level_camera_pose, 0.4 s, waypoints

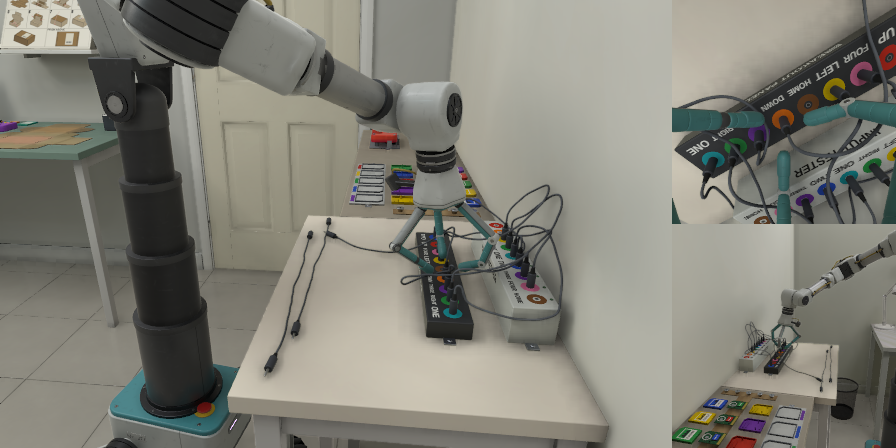R 190 391 724, 17 98 8, 90 -19 40, 47, tips 0 -30 168, 26 15 168, -27 15 168. Base. Camera 426, 0 38 93, 100 0 0
R547598431517598508590481540047t500500500i500500500m500500500 B500500500

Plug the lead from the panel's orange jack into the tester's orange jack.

R546585433517598508590481539047
